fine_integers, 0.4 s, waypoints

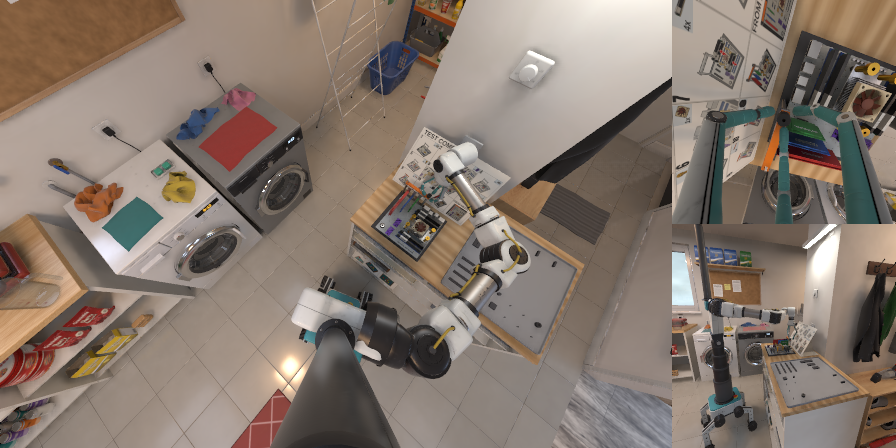R 673 -210 120, 0 0 -100, -85 53 0, 32, tips 0 -23 200, 19 11 200, -20 11 200. Base. Camera 37 13 1064, 33 14 -93, 37 -93 0
67298,-21027,11958,-15252,27435,37,3209,0,-2278,19951,1919,1089,19975,-1951,1118,19959,0,0,0

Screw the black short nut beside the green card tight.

67277,-21074,11933,-25721,18009,-27,1870,0,-1574,19951,1245,682,19974,-1451,818,19959,-2,-1,0
